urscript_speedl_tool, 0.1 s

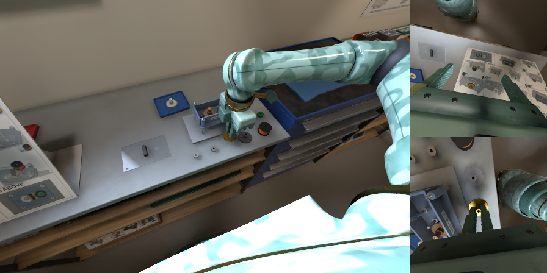R 83 392 291, 0 100 0, 37 0 -93, 11. L -422 173 88, 1 100 0, -94 1 -35, 110. Base. Head -21 55. Camera 1279, 0 82 57, 100 0 0

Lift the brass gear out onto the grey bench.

speedl(in_tool([-0.003, 0.005, 0.113, 0.00, 0.00, 0.00]), a=5) # right
rq_move(238) # right
speedl(in_tool([0.000, 0.000, 0.000, 0.00, 0.00, 0.00]), a=5) # left
rq_move(0) # left
set_base([0.000, 0.000, 0.00])
set_head([0.00, 0.00])
